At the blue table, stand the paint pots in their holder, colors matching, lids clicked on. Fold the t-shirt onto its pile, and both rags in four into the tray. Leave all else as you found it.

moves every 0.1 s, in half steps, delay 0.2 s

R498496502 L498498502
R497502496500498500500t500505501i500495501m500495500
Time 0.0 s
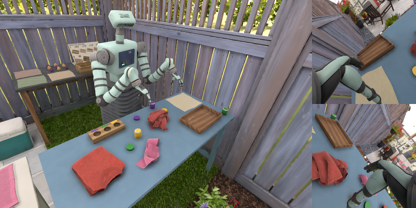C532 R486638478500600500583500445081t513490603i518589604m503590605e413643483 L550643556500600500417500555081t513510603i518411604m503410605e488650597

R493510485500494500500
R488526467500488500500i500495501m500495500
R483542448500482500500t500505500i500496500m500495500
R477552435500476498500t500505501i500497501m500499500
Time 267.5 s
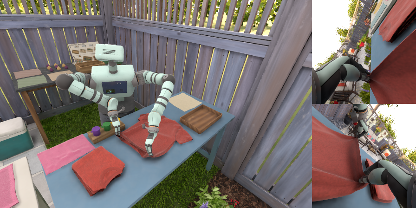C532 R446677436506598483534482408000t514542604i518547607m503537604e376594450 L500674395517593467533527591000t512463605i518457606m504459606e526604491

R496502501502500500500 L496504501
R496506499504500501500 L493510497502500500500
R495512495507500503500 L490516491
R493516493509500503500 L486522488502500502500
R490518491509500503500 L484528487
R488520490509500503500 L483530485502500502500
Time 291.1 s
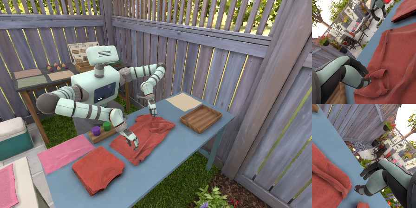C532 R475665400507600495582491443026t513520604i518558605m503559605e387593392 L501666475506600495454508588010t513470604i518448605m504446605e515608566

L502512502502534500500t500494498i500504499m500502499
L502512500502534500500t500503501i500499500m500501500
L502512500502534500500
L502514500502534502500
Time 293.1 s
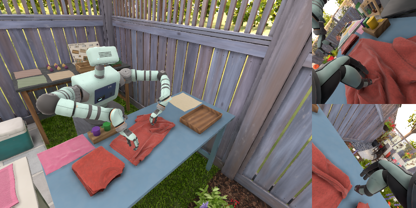C532 R475665400507600495582491443026t513520604i518558605m503559605e387594392 L504683473499600499571501570013t513473605i518447605m504448605e518624559

L498498500500502500500
hold
hold
hold
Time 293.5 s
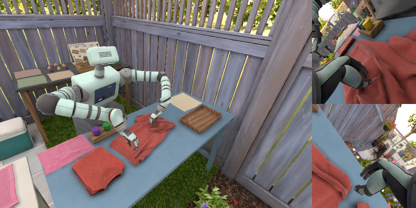C532 R475665400507600495582491443026t513520604i518558605m503559605e387594392 L504684473500600499576501565013t513473605i518447605m504448605e518625558

L498496502
L498500502
L498504502
L498512502
L500520502
L500522502502498500500
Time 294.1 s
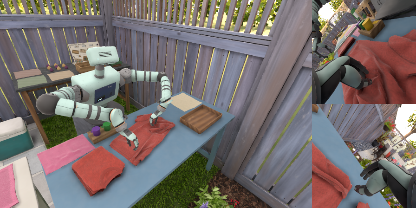C532 R475665400507600495582491443026t513520604i518558605m503559605e387594392 L504684473500600499576501565013t513473605i518447605m504448605e518625558

L498516500
L498506500500500498500
L498500502
hold
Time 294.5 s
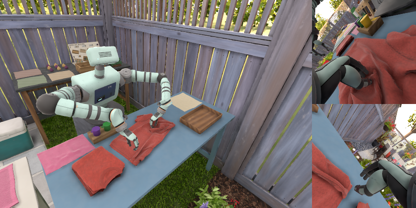C532 R475665400507600495582491443026t513520604i518558605m503559605e387594392 L505689473500600500575500566013t513473605i518447605m504448605e518628557

hold
hold
Lt500494500i500504500m500505500
hold
Lt500494500i500504500m500505500
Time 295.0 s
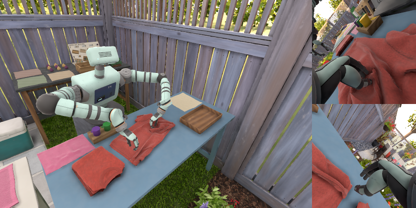C532 R475665400507600495582491443026t513520604i518558605m503559605e387594392 L505689474500600500575500566013t513473605i518447605m504448605e518628557

Lt500494500i500504500m500505500
Lt500495500i500504500m500505500
Lt500494500i500505500m500505500
Lt500494499i500505500m500506499
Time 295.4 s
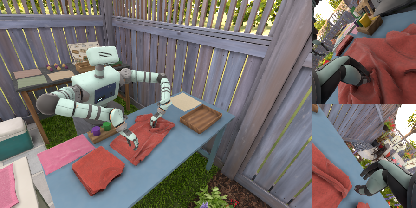C532 R475665400507600495582491443026t513520604i518558605m503559605e387594392 L505689474500600500575500566000t513466605i518452605m504454606e518628557

Li500505499m500506499
Li500506499
Li500506498
hold
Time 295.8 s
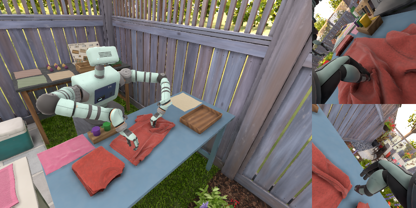C532 R475665400507600495582491443026t513520604i518558605m503559605e387594392 L505689473500600500575500566000t513464605i518456606m503459606e518628557

Lt501491497i499505498m500503498
Lt502483493i498509496m501506497
Lt503477490i498513494m501508496
hold
hold
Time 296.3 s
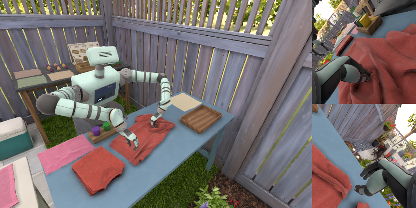C532 R475665400507600495582491443026t513520604i518558605m503559605e387594392 L505689474500600500575500566000t512463605i518457605m504461605e518628557

L498494500500494500500m500506496
L496488503500488500500t503478490
L497480507500480500500
L495472507500472500500e499472520
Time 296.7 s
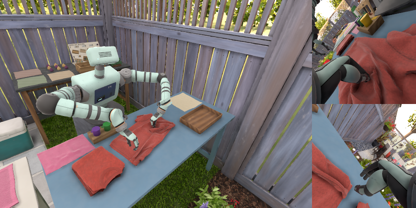C532 R475665400507600495582491443026t513520604i518558605m503559605e387594392 L504689473500600500573500568000t512463605i514457605m504463605e518628558

L495470507500468500500e498468523
L495472507500468500500i502515494e497474521
L497478507500476500500t501496498i503504499m499497500e497482517
L499484504500484502500t501497499i503504499e499490504
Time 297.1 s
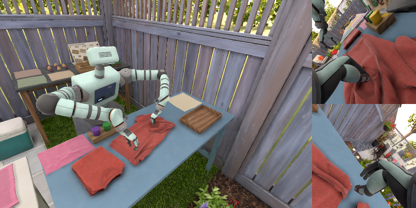C532 R475665400507600495582491443026t513520604i518558605m503559605e387594392 L504684475500600500557500582000t512463605i514456605m504463605e517622562

Li501504499
Li500503499
L498496500t500498499i500502499m500499500
Lt500499499i500501499
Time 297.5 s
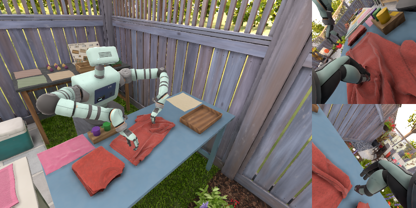C532 R475665400507600495582491443026t513520604i518558605m503559605e387594392 L504681475499600500549500587000t513463605i518456606m503460605e517619565

Lt500499499
hold
Lt500497499i500500499
Lt500496499
Lm500501500
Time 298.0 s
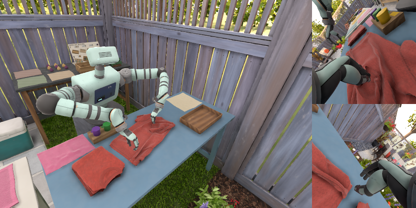C532 R475665400507600495582491443026t513520604i518558605m503559605e387594392 L504681475499600500549500587000t512466605i518459605m503459605e517619565

hold
hold
Lt501497499i500499500
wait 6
Lt500497498
hold
L502498500498502498500t500500499i501495501m500497500
L508500499498504498500t500507500i501489501m500490500
L515502495500508498500t500512500i501486501m500487501
L521504494500512500500t500512500i500486500m500489500
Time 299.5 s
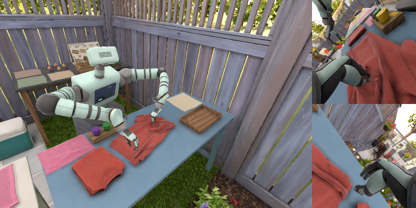C532 R475665400507600495582491443026t513520604i518558605m503559605e387594392 L504681475500600500549500587000t512466604i518459605m503459605e517619565

L519504495500512500500i500491499m500492500
L513502496500508498500
L506498499500504498500t501501500
Li499500500
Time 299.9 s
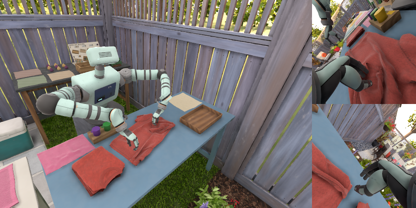C532 R475665400507600495582491443026t513520604i518558605m503559605e387594392 L508683474500600500556500583020t512478604i519444606m503446605e517622563

hold
Lt501499500i499501500
Li500501500
hold
L498498500
L498500500
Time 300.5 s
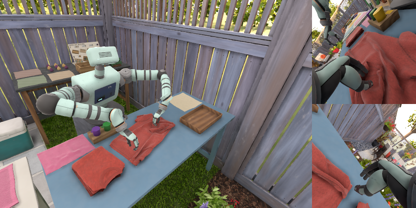C532 R475665400507600495582491443026t513520604i518558605m503559605e387594392 L509683474501600500557500582022t513478604i518444605m503444605e518622562

L498506500
L500512502
L500518502
L498522500
L498522500
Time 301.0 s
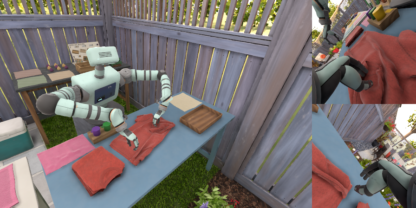C532 R475665400507600495582491443026t513520604i518558605m503559605e387594392 L510685474501600500557500582022t513478604i518444605m503444605e518623562

L498516502500500500500
L498508500
L498502500
hold
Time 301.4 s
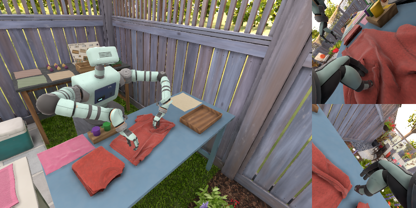C532 R475665400507600495582491443026t513520604i518558605m503559605e387594392 L510690474500600500557500582022t513478604i518444605m503444605e518626561

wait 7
Li500502500m500501500
Lt500496500i500505500m500504500
Li500505500
Li500506500m500505500
Lt500497500i500506500m500505500
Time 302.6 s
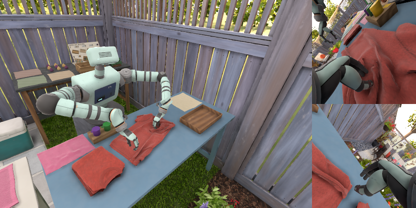C532 R475665400507600495582491443026t513520604i518558605m503559605e387594392 L510691474500600500557500582020t513477604i518445605m503445605e518627561

Lt500497500i500506499m500505500
Li500506499m500505500
Lt500497500i500506500m500505500
Lt499497500m500505500
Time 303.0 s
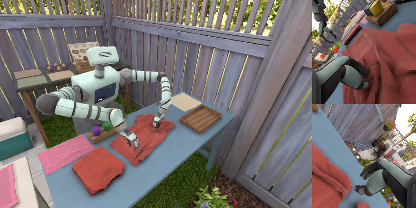C532 R475665400507600495582491443026t513520604i518558605m503559605e387594392 L510691473500600500557500582009t513473604i518452606m503451605e518627561

Lt499496500i500505499m500505500
Lt500496500i500506498m500505500
Lt500496501m500505500
Lt500495500m500505500
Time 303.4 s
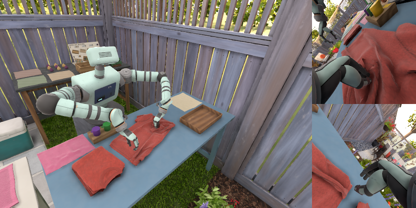C532 R475665400507600495582491443026t513520604i518558605m503559605e387594392 L510691474500600500557500582001t513470604i518458606m503456605e518627561

Lt500493499
Lt500491499
Lt501490497i499504498m501503498
Lt502482494i498510496m501506497
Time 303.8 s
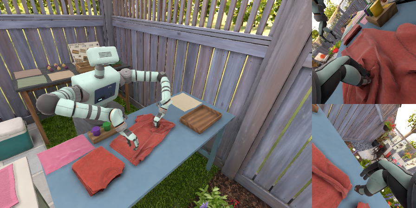C532 R475665400507600495582491443026t513520604i518558605m503559605e387594392 L510690473500600500557500582000t513469606i519459605m503461606e518627561

Lt503476489i497516493m501508495
Lt502476489
L498498500
hold
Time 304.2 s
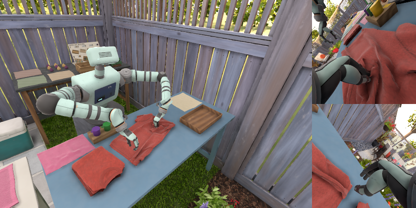C532 R475665400507600495582491443026t513520604i518558605m503559605e387594392 L510690474500600500557500582000t512466605i519458605m504465604e518627561

hold
L498492502500498502500
L497488505500494502500
L495480507500486500500
L493472509500482500500
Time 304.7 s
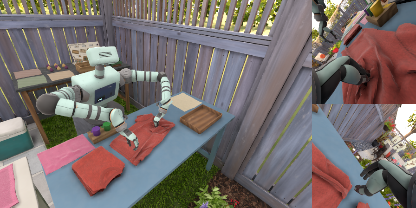C532 R475665400507600495582491443026t513520604i518558605m503559605e387594392 L510690474500600500557500582000t511464604i518460605m504465604e518626561

L491468510500480500500
L493470509502480500500e498470511
L495476507502486502500
L497484505500492502500
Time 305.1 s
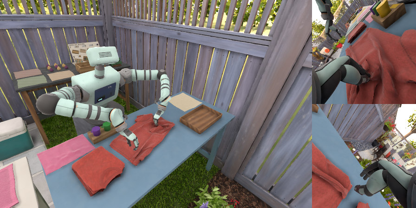C532 R475665400507600495582491443026t513520604i518558605m503559605e387594392 L509685475500600500546500589000t511464604i518460605m504464604e517622565

L496492503500496500500
hold
hold
hold
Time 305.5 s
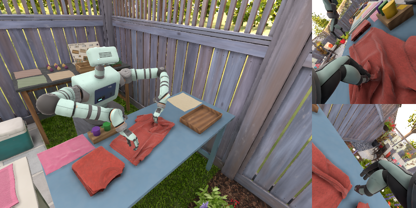C532 R475665400507600495582491443026t513520604i518558605m503559605e387594392 L508682476499600500540500592000t511464604i518461605m504464604e517618567

hold
hold
hold
hold
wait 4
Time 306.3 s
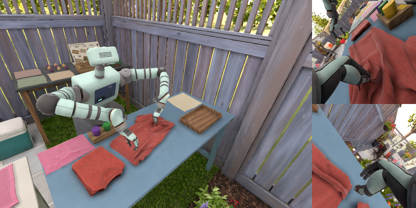C532 R475665400507600495582491443026t513520604i518558605m503559605e387594392 L508682476499600501539500592000t511464604i518460605m504465604e517618567

hold
hold
hold
hold
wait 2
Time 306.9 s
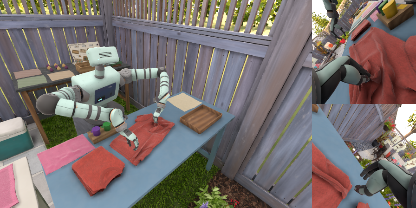C532 R475665400507600495582491443026t513520604i518558605m503559605e387594392 L508682476499600500539500592000t511464604i518460605m504465604e517618567

hold
hold
hold
hold
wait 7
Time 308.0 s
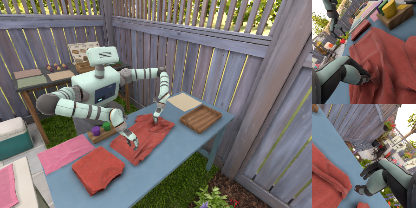C532 R475665400507600495582491443026t513520604i518558605m503559605e387594392 L508682476499600501539500592000t511464604i518460605m504465604e517618567

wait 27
L499496506500496500500
L498496511500490500500
L495496519500484498500
L494498527500478498500
L495502529500474498500
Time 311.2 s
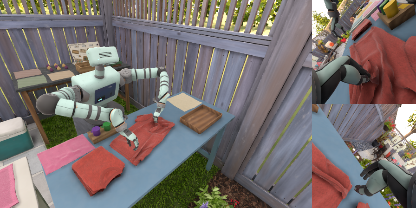C532 R475665400507600495582491443026t513520604i518558605m503559605e387594392 L508682477499600500536500593000t511464604i518460605m504465604e516618568

L495506529500472500500
L496508527500472500500
L498510523500476500500
L497508517500484500500
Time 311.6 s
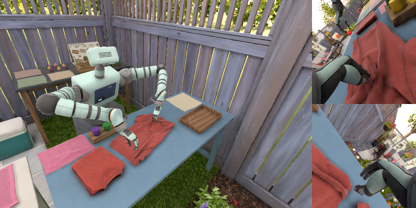C532 R475665400507600495582491443026t513520604i518558605m503559605e387594392 L507683483500600500518500598000t511464604i518460605m504465604e515615575

L498506511500490500500
L497502505500494500500
hold
hold
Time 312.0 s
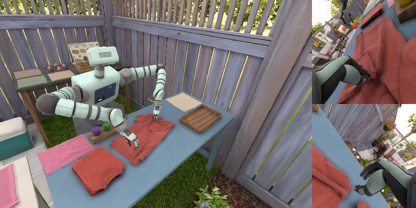C532 R475665400507600495582491443026t513520604i518558605m503559605e387594392 L507685487500600500504500600000t511464604i518460605m504465604e513614578

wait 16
Lt503481492i498512494m500503498
Lt502492496i499501499m499494500
L498498502t502507500i500491501m499483504
Lt501514501i500486501m499483502
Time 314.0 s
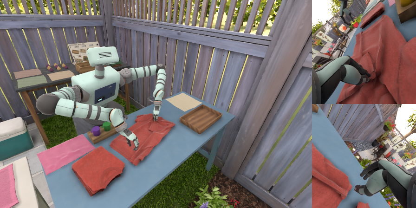C532 R475665400507600495582491443026t513520604i518558605m503559605e387594392 L507686487500600500504500600000t511464604i518460605m504465604e513615578

Lt502516501i500484500m500488501
L498496500i499490499m501492499
Lt500504500i500497500
Lt500501500i500501500
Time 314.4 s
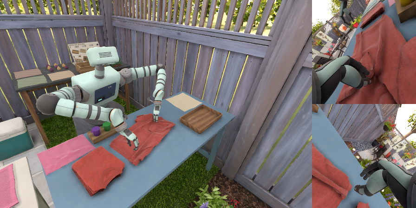C532 R475665400507600495582491443026t513520604i518558605m503559605e387594392 L507686487500600500503500600013t512474605i518447606m503449606e513615578

Lt500499500
Lt500499500
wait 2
R498498502e509498503 L498496500
R498500500e509492505 L498492500
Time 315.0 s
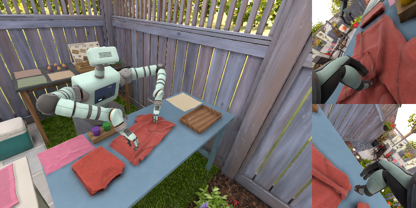C532 R475665400507600495582491443026t513520604i518558605m503559605e387594392 L507686487500600500503500600020t513477604i518444606m504444605e513615578

Re511492504 L498486502e498498500
R498498502 L496482503e498496498
R498498502e511490504 L496476501e496490501
Re513488506 L498474500500500498500e496488501
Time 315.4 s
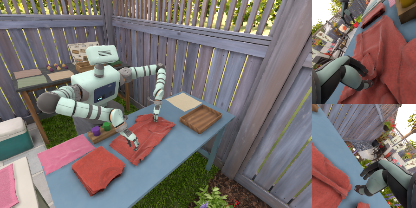C532 R475665400507600495582491443026t513520604i518558605m503559605e388593393 L507684487500600500503500600020t513477604i518444606m504444605e513614579

Re513484508 L498466500e494480499
R496502501e513488508 L496466501e494478499
R498498500e514484510 L498460500e492472499
Re514486510 L498462500e492474499
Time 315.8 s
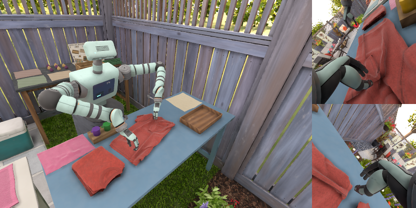C532 R475666400507600495582491443026t513520604i518558605m503559605e389590394 L507678487501600500504500600020t513477604i518444606m504444605e512610579

Re514486510 L498458500e492472499
Re512490510 L498458502e492472499
Re512490510 L498456500e492472499
Re512488510 L498456500e492470499
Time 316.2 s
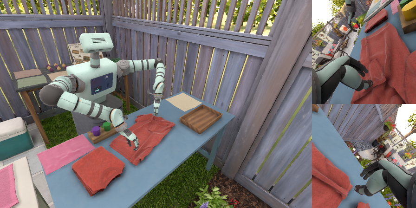C532 R475666400507600495582492443026t513520604i518558605m503559605e391585396 L507669487501600500503500600020t513477604i518444606m504444605e509603580

Re510492511 L498462500e492474499
Re510490511 L498462500e491472497
Re510490512 L498458500e491470497
R496498503e510492512 L498458500e491472497
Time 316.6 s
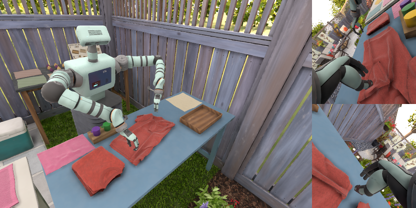C532 R475666400507600495582492443026t513520604i518558605m503559605e393582398 L507660487501600500504500600020t513477604i518444606m504444605e507597581

Re508490513 L498462500e491472497
R498496500e509490515 L498466500e491474497
Re509492515 L498470500e491476497
Re508494511 L498472500e493482497
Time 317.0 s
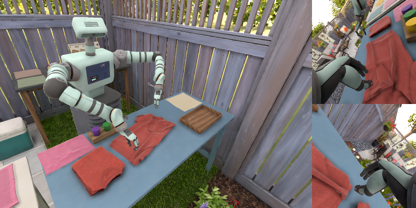C532 R475666400507600495582492443026t513520604i518558605m503559605e394579401 L507652487501600500503500600020t513477604i518444606m504444605e505590581

Re506498509 L498476500e496488499
L498482500
R498492500e503496506 L498484500500500500500e498496498
L498492500e498504498
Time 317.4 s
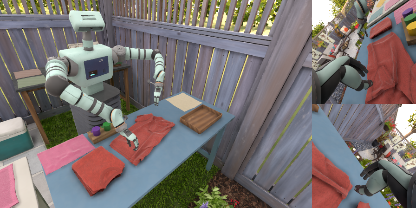C532 R475666400507600495582492443026t513520604i518558605m503559605e395578403 L507647487501600500503500600020t513477604i518444606m504444605e504585581

Le499504496
hold
hold
hold
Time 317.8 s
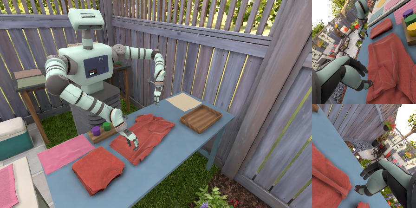C532 R475666400507600495582492443026t513520604i518558605m503559605e395577403 L507646487501600500503500600020t513477604i518444606m504444605e503585581

R498496500
R496496503500502500500 L494496503t500501500m500499500
R489498510 L489502506500498500500
R479502518 L480514512500494500500
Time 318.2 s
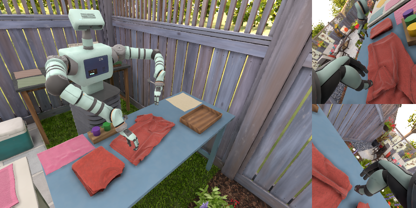C532 R475666400507600495582491443026t513520604i518558605m503559605e395577403 L507646487501600500504500600020t513477604i518444606m504444605e503585581

R464510528502502502500 L466526518500492500500
R454514538503504504500 L457536523500490500500
R448516543501506504500 L452542526500488500500
R445516544502506502500e487510494 L450544527500488500500
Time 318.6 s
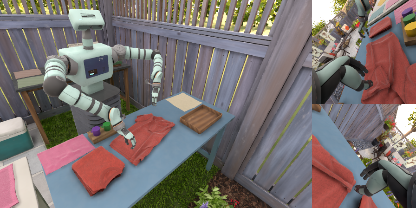C532 R470668405506600496581493441026t513520604i518558605m503559605e393578402 L502651490501600500499500600021t513478605i518444606m504444605e503587583

R445518546502504502500 L450544527500490500500
R447518545503504504500 L450544529500488500500
R447518545503506504500 L450544529500488500500
R445518544503506504500 L450544527500488500500
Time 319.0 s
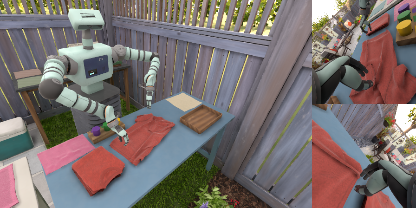C532 R458672414504600497579495438026t513520604i518558605m503559605e389581400 L492661496500600500490500600021t513478605i518444606m504444605e500593587

R445518546503504504500e496516499 L450544527500488500500
R447518545503504504500 L450544527500488500500
R448516543503506504500 L452544526500490500500
R454514538 L457538523500490500500
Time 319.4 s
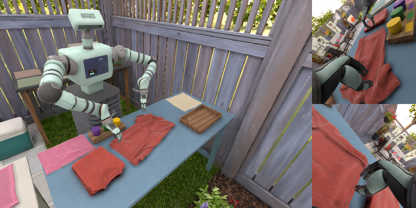C532 R446677424502600499576498435026t513520604i518558605m503559605e387585400 L481672502500600500481500598021t513478605i518444606m504444605e496604592

R466510528500502502500 L468526517500492500500
R479506518500502502500 L482514511500496500500
L491504506
L496500501
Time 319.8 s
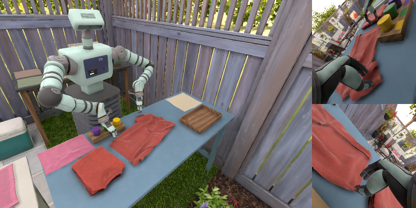C532 R438680432500600500574500433026t513520604i518558605m503559605e385590400 L473679506500600500474500597021t513478605i518444606m504444605e490614596

hold
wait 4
L500496500
hold
hold
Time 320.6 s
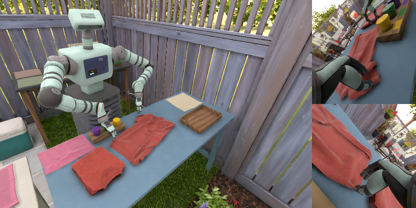C532 R437680432500600500574500433026t513520604i518558605m503559605e385591400 L473680506500600500474500597021t513478605i518444606m504444605e490615596

R498504500 L498504500
R496512501500498500500e504504501 L498512500
R496522499500494500500e503510504 L498522500
R496530499500492498500e498516502 L498530500
